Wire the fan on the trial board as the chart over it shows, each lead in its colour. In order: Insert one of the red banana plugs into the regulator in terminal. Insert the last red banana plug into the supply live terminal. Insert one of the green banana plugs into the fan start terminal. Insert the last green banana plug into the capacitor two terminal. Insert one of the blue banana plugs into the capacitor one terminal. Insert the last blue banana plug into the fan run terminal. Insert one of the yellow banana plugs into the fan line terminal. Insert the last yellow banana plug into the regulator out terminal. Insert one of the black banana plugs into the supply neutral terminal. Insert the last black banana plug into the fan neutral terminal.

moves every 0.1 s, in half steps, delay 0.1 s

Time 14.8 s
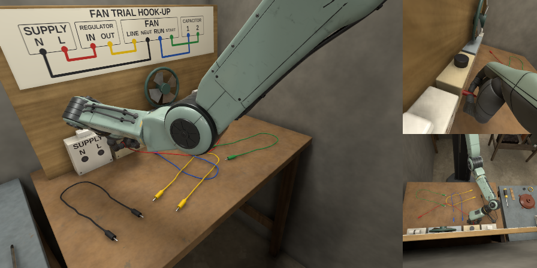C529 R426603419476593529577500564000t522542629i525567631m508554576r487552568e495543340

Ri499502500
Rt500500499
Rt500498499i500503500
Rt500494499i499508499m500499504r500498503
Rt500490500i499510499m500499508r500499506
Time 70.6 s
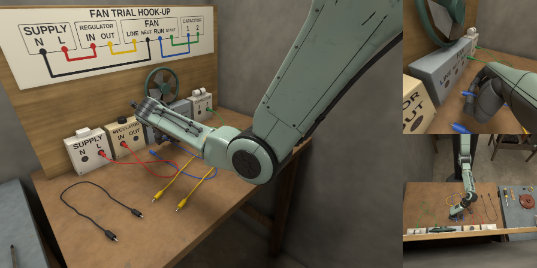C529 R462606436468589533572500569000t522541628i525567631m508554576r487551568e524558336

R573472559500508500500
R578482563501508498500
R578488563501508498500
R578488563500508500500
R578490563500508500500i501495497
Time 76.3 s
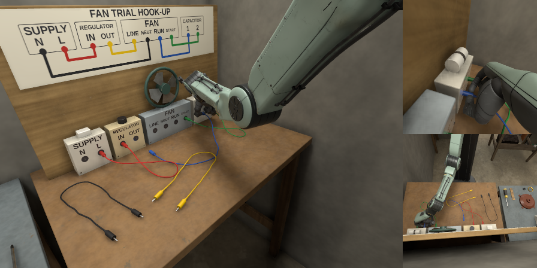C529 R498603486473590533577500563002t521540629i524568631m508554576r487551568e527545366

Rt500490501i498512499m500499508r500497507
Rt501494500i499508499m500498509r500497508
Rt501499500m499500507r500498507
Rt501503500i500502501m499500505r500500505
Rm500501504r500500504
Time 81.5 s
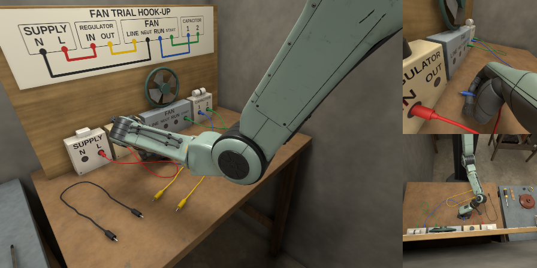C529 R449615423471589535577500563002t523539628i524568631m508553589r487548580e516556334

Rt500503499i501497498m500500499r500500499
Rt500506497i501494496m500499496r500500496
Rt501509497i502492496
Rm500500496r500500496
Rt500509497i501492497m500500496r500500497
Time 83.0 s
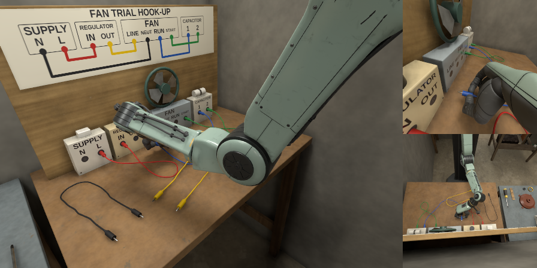C529 R455606428472589536578500562000t523540628i525566631m508553576r487551568e518557334

R578478563500506500500
R578478563500506500500
R576480563500506500500t501505498i501496498
R561484563i500496498
R542488560501504498500t501506498i500495498
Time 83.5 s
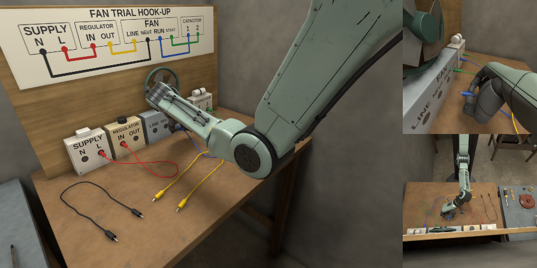C529 R476600445473589536581501558001t523540628i525566631m508554575r487552567e526558339

R515496546i501494497
R493504529t501507497i501493497
R488504511t501508496i502492496
R493500503t501505498i501495498
Rt500504498i500497498
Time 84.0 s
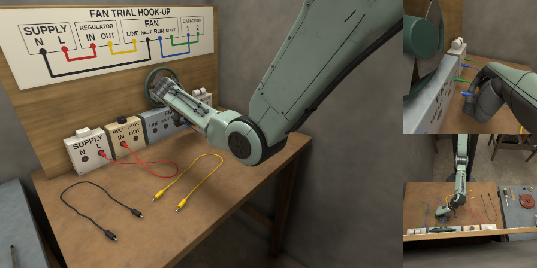C529 R478599454474589537582500557000t523541628i525566631m508554575r487552567e524555345

hold
hold
R499502502i501496498
R491502510
R483506518
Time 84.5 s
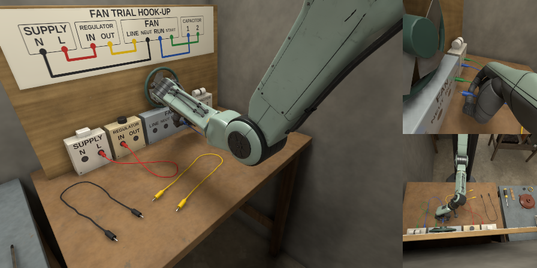C529 R478600455474589537582500557001t523541628i525566631m508554575r487552567e524555345

R487512513
R494516506
R496512502
R498506503
R498502503
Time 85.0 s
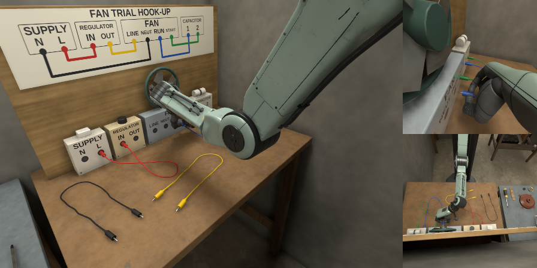C529 R475603457474589537582500557001t523541628i525566631m508554575r487552567e521553348

R498500503
R495500504
R495500504
R495500504
R497500505
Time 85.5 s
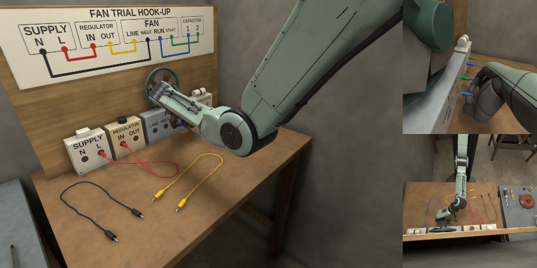C529 R474603458474589537582500557001t523541628i525566631m508554575r487552567e520552349

R497500505
hold
hold
hold
R497498505t501508497i501493497m500500502r500500501
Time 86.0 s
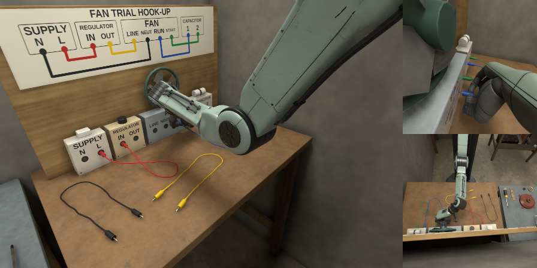C529 R474603459474589537582500557001t523541628i525566631m508554575r487552567e519551350

R493498507t502512495i502489494
R489498512t503515493i503486492m500500501
R488500514498498499500t503518491i503484490
R488500514497496498500t504520489i504482488m500500499
R490498515497496498500t505523487i505479486
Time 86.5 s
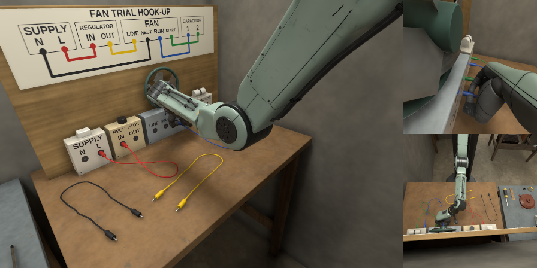C529 R472603461475590536582500558000t522542628i525566631m508554577r487552568e518550352

R490498515497494498500t506525485i505477483r500500499
R491498513497492498500t506527483i506475481
hold
hold
R493498510500498500500
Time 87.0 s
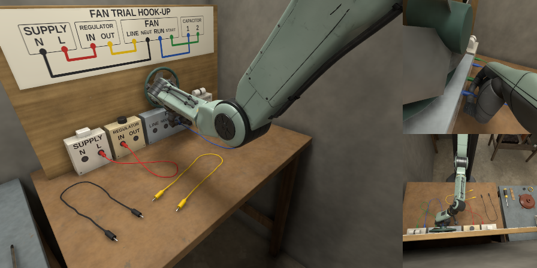C529 R472603462475591532579500562000t521542628i525566631m508554576r487552567e517549354

hold
hold
R499498504
R503498499t505521488i505480486
R503498499t501507496i501492496
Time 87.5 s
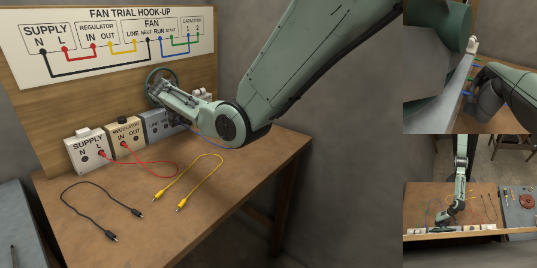C529 R472603462474591532578500563000t521542628i525566631m508554576r487552567e518549353

R503498499t499500500i500501500
R503498499t499499500
hold
Rt500499499i500501499
Rt500497499i499503499
Rt501493499i499509499m500499504r500499504
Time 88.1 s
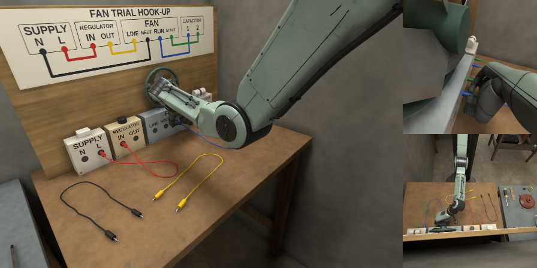C529 R472603462475591532578500562001t521540628i525568631m508554576r487552567e518550353

Rt501491500i499511500m500499508r500499506
Rt501495501i499508500m500498509r500499506
Rt500499501m499500507r500499507
Rt500502501m499500505r500499506
Rm500500504r500498505
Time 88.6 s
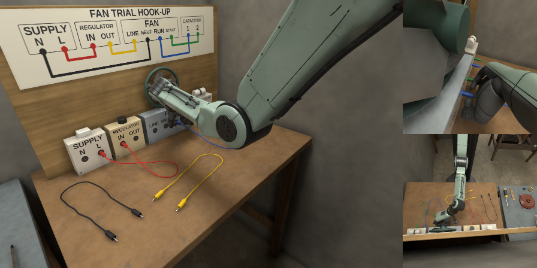C529 R472603461475591532578500562013t522533628i523578630m508552586r487550574e518550353

hold
R502498501
R505492496
R511484488i500500501
R516474472500494500500
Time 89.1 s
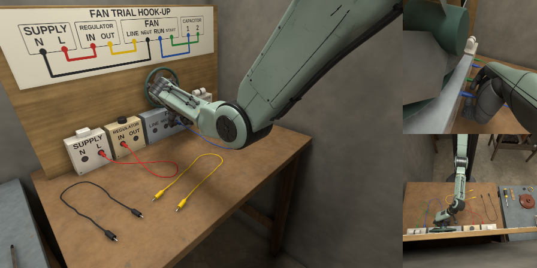C529 R473602461475591532578500562012t522534629i523579630m508552589r487548579e519550353

R519468457500486500500
R513476448500476500500
R508488445500468500500i500500499
R503498446499464502500
R499504448497462501500
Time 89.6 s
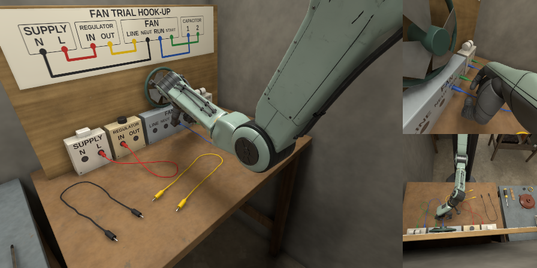C529 R476596449470591528567500575012t522534629i523579631m508552589r487548579e528558341

R496504449500464500500
R495504451500464500500
R495506451500464500500
R496506452499464502500
R495506453499464502500
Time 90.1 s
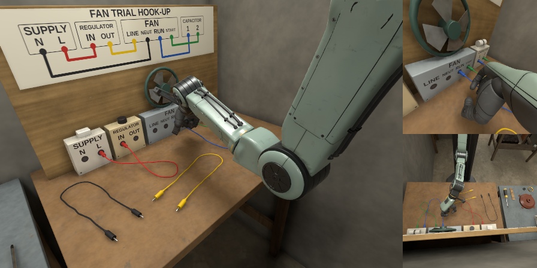C529 R475597435463591515537500593012t522534629i523579630m508552589r487548579e539563328

R495506453500464500500
R495506453500464500500
R495504453499464502500
R494506452499464502500
R493506454499464502500
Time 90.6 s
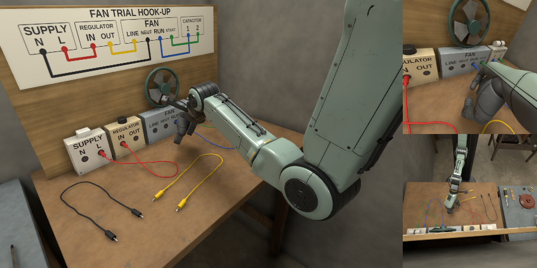C529 R473598421460591501503500600012t522534629i523579630m508552589r487548579e546564319

R495506453500464500500
R494506452500464500500
R494506452499462502500
R494506455499464502500
R494506452500464500500
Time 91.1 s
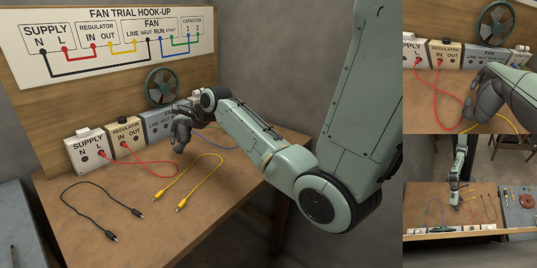C529 R471600407461591487468500595012t522534629i523579630m508552589r487548579e550565314

R494506452498464499500
R494506452497464501500
R494508452497464501500
R494508452500464500500
R494506452500464500500
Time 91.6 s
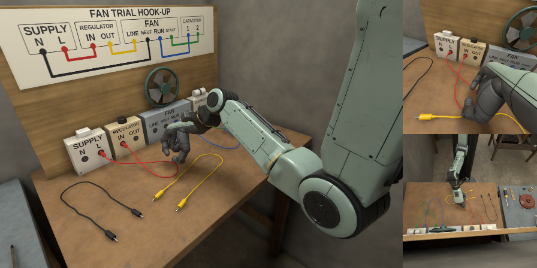C529 R470601393468591475438500578012t522534629i523579630m508552589r487548579e551565312

R494506452497464501500
R495508453497464501500
R495510461500470500500
R496512471500476500500
R498514482
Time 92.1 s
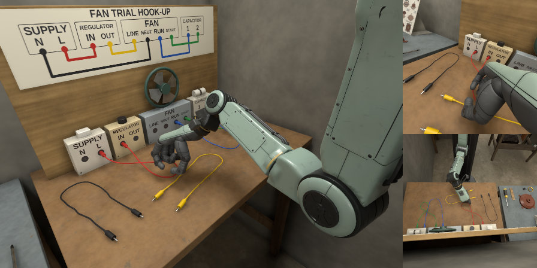C529 R469604380478592466416500554012t522534629i523579630m508552589r487548579e551565312

R499514494498496499500
R500510500
R500504500
hold
hold
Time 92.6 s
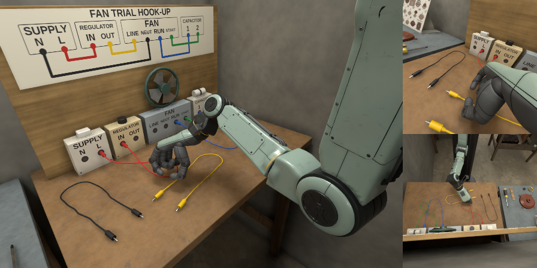C529 R469607377481591464413501548012t522534629i523579630m508552589r487548579e550565313

R491512484500498500500
R482522466500496500500
R478524458500496500500
R478520461499496502500
R488522475
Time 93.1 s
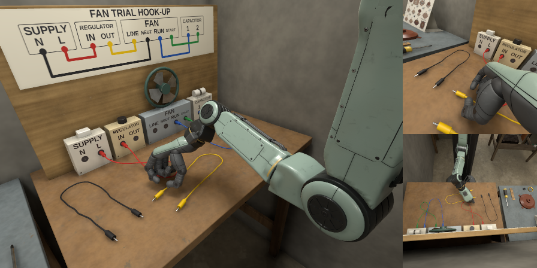C529 R465610372482591464411501546012t522534629i523579630m508552589r487548579e552565310

R497524491
R498520499
R500514500
R500506500
hold
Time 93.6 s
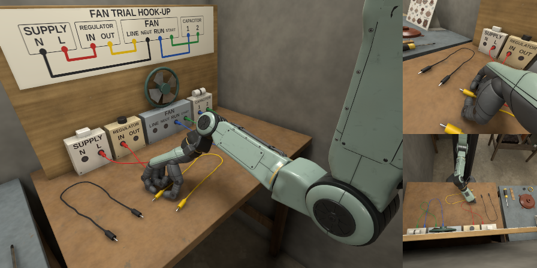C529 R464616368481591463411500545012t522534628i523579630m508552589r487548579e553565309

Rt500501500i500499500
Rt500504500i501496500
hold
Ri500496501
Ri500496501
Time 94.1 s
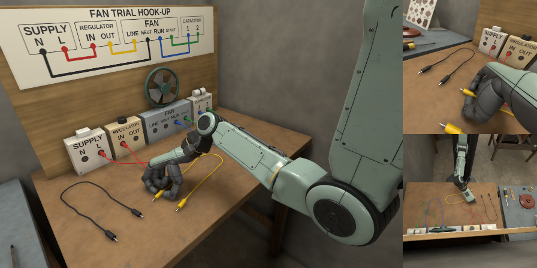C529 R464616368481591463411500546007t523537628i524575630m508552589r487548579e553565309

Rt499502501i500495501
Ri500495500
Rt499502500i500495500
Rt500503500i501495500
Rt499503500i500499500
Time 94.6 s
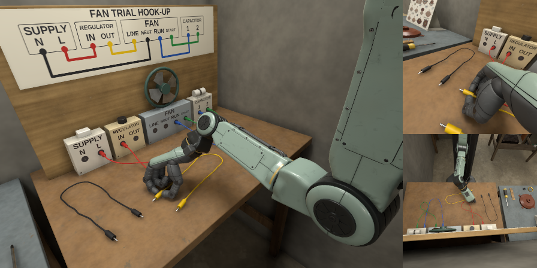C529 R464616368481591463411500546002t523540628i524569631m508552589r487548579e553565309

Rt500502499i501497498m500500499
Rt500505497i501494496m500500497r500500497
Rt501508496i502491495m500500496r500500496
Rm500500496
R500502500t500509497i501492496m500500496r500500496
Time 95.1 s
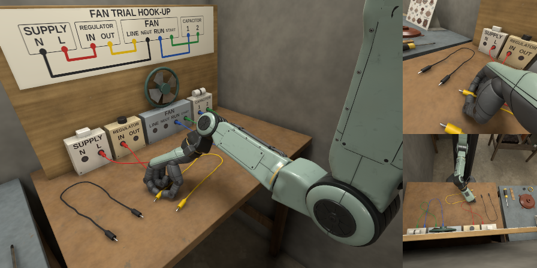C529 R464616368481591463411500546000t523541627i525567630m508552586r487548576e553565309

Rt501509497m500500496
Rm500500496r500500497
Rm500500496r500501497
R500496500
R499486502m500500496r500501497
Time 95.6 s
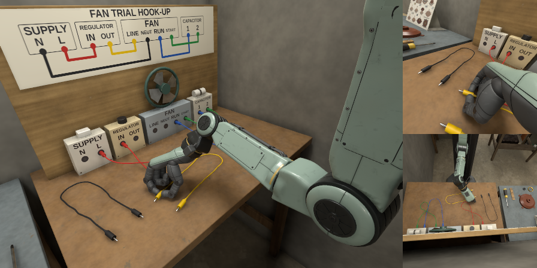C529 R464616368481591463411500546000t523542628i525567630m508552580r487549571e553565309

R500470507500506500500t501507497i501493497m500501497r500501497
R502460516500514500500t501504499i501496499
R501464527500524500500t501503499m500502498r500501498
R500476536500534500500m500501499r499502499
R499484538500538500500t501504498
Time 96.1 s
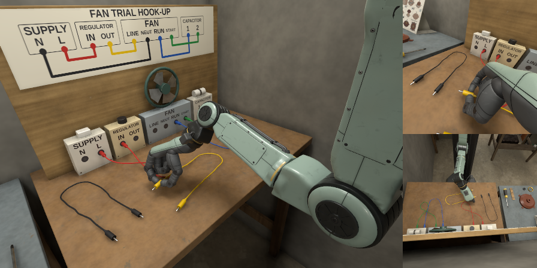C529 R463608373476591466418500558000t523541628i525567631m508554576r487550568e553565308

R499488538500536500500t501505498i501495497
R500490539500536500500t501506497i501494496
R500494539502538501500t501505498i501495497
R500494536502538501500t501506498i501494497
R500494536500536500500t501507497i501493497
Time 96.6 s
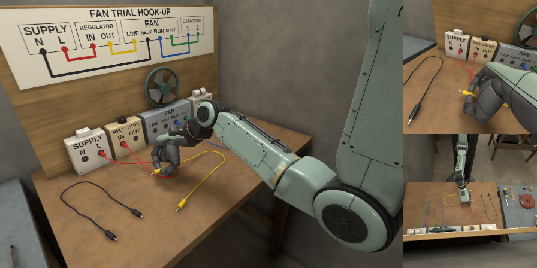C529 R463605384465591476444500583000t523541628i525567630m508554576r486552567e554565307

R500494536500536500500t501508497i501492496
R500494539502538501500t502509496
R499494538502538501500
R500496536500538500500t502510496i502491495
R500496536500538500500i501491495
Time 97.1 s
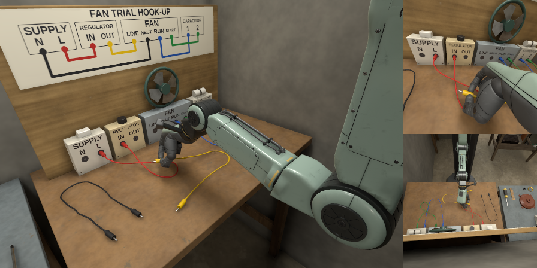C529 R463603395458590490477500597000t523542628i525566631m508554576r486552567e554565308

R500496536500536500500
R500496536500536500500
R499494538502538501500
R500494536502538501500
R499494538500538500500
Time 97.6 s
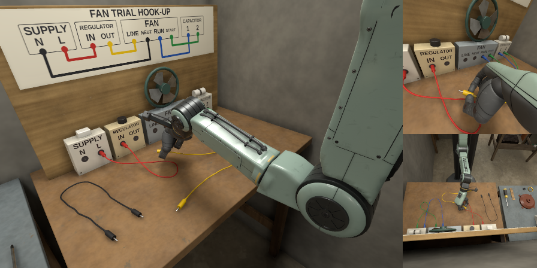C529 R462602406457590505512500599000t523542628i525566631m508554576r486552567e550565313

R499496538500538500500
R499496538500536500500
R499494538501536498500
R499494538501538498500
R496494538500538500500
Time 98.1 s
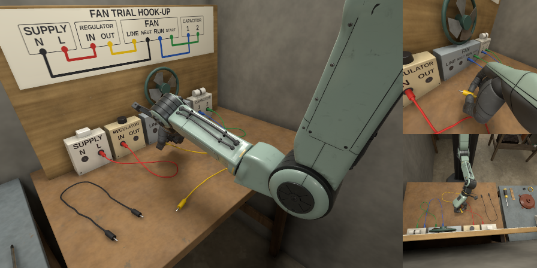C529 R463600417461590520547500589000t523542628i525566631m508554576r486552567e540564321

R496496538500536500500
R495496540500536500500
R494494542500536500500t502508496i502492496
R491496542500534500500t501507497i501493497
R489500538501528498500t502508496i502492496
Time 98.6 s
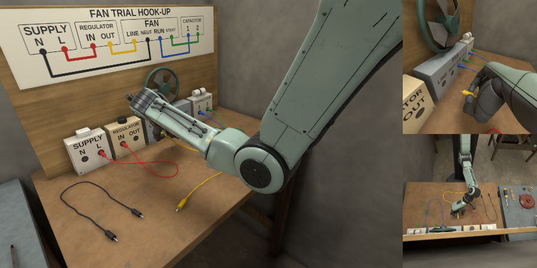C529 R461599429470589533574501567000t523542628i525567631m508554576r486552567e526560331

R485502533501518498500t502507497i501493497
R483504525i501494497
R491504513t501504499i500496498
R498502503500500500500
hold
